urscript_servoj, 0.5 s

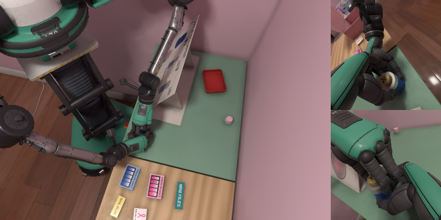R joints 71 6 -137 56 -152 -40 -72, 371 104 19, -61 51 -60, 63 77 1, 31, tips 15 23 124, 23 69 125, 6 69 125, -10 42 56, -22 41 51. L joints 72 56 -114 113 42 -25 28, 366 108 56, -1 0 -100, -58 81 0, 37, tips 15 -20 124, 24 -72 125, 6 -72 125, -10 -40 65, -21 -39 59. Torso joints 357. Base. Camera 723 -54 939, -35 29 -89, 62 79 2
servoj([1.2400, 0.1083, -2.3854, 0.9713, -2.6464, -0.6917, -1.2640]) # right
rq_move(172) # right
set_thumb([0.015, 0.023, 0.124]) # right
set_index([0.023, 0.069, 0.125]) # right
set_middle([0.006, 0.069, 0.125]) # right
set_ring([-0.010, 0.042, 0.056]) # right
set_little([-0.022, 0.041, 0.051]) # right
servoj([1.2649, 0.9783, -1.9824, 1.9802, 0.7417, -0.4318, 0.4868]) # left
rq_move(157) # left
set_thumb([0.015, -0.020, 0.124]) # left
set_index([0.024, -0.072, 0.125]) # left
set_middle([0.006, -0.072, 0.125]) # left
set_ring([-0.010, -0.040, 0.065]) # left
set_little([-0.021, -0.039, 0.059]) # left
set_torso([0.357])
set_base([0.000, 0.000, 0.0000])

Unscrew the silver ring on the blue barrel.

servoj([1.2373, 0.1047, -2.3892, 0.9651, -2.6474, -0.6910, -1.2593]) # right
rq_move(211) # right
set_thumb([0.018, 0.054, 0.113]) # right
set_index([0.021, 0.053, 0.120]) # right
set_middle([0.006, 0.055, 0.119]) # right
set_ring([-0.010, 0.043, 0.056]) # right
set_little([-0.021, 0.040, 0.052]) # right
servoj([1.1109, 1.0029, -1.8324, 2.0252, 0.5193, -0.5667, 0.7656]) # left
rq_move(202) # left
set_thumb([0.018, -0.048, 0.116]) # left
set_index([0.022, -0.056, 0.121]) # left
set_middle([0.005, -0.059, 0.120]) # left
set_ring([-0.010, -0.040, 0.060]) # left
set_little([-0.020, -0.040, 0.054]) # left
